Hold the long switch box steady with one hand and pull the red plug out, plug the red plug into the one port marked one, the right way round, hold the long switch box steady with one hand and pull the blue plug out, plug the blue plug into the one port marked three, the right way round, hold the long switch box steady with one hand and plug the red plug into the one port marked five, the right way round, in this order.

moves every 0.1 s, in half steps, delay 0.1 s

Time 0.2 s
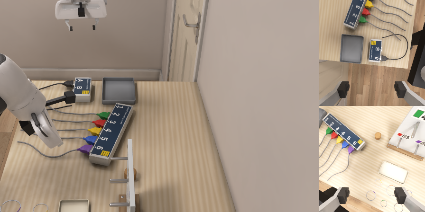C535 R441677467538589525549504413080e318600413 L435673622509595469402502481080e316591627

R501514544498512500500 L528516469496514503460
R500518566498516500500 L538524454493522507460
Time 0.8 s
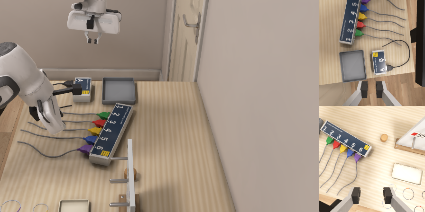C535 R441684489541590516532502405035e325594433 L448681605494592462400495504014e335592628

R503534601499518496500 L560540425489524505500
R504536599499518496500 L558540427489524505500
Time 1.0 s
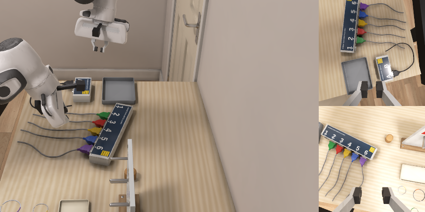C535 R442687500543589512525502403035e328593445 L455685597488590459401493514014e346595627

R506540599499518496500 L556544426487524504500
R506540597499518496500 L554546426485524504500
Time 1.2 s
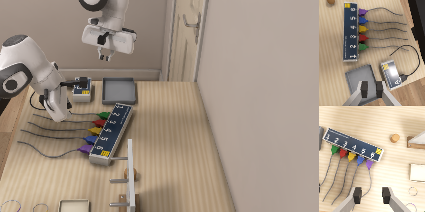C535 R442691511545589509517501402035e330594457 L461690589482588457403492524014e357600626

R506542596499518496500 L552548426485524504500
R510546594499518496500e506542610 L550552426485524504500
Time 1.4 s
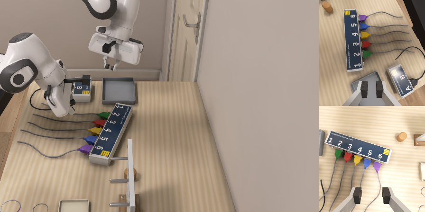C535 R443696522546589505510500401035e332596470 L467695581476586454406491534014e367606625

R511552592499518496500e505552607 L546554425484522502500
R511554590499518494500e506558599 L541558429484522502500
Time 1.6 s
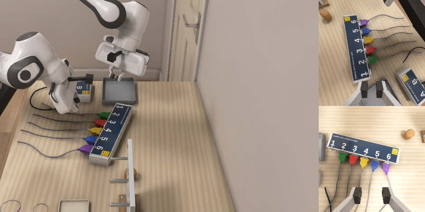C535 R444701533547588501503500400035e332601482 L472701572469583453410492544014e376614623

R516560583499518494500e509564592 L535564428483522504500
R519568577501516494500e512572584 L527570429483520504500
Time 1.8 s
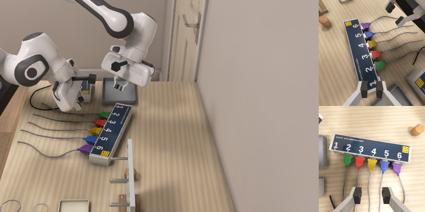C535 R445708542549587497495499400035e333607493 L477707564464579451415494552014e384623621

R521570561501516494500 L516572439484518502500
R523570541501516494500 L504568448484518502500
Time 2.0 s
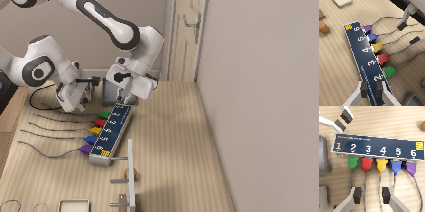C535 R447716551550586494488500401035e335615502 L479715557459576449419496559014e391634618

R522558521501512494500 L497556461488514502500
R517542508 L495540479492506501500
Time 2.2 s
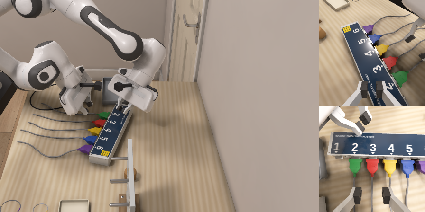C535 R450724555551586490482500402035e336623509 L479722551454572448424498565014e395644616

R510520501500502498500 L495518491496502500500
L499508496
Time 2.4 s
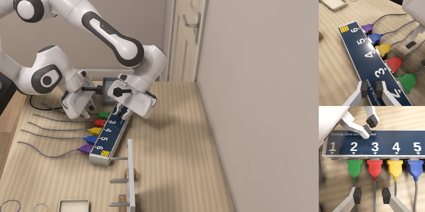C535 R451727556552585490480500402035e338628512 L479726550453571447425500566014e396648615

hold
hold
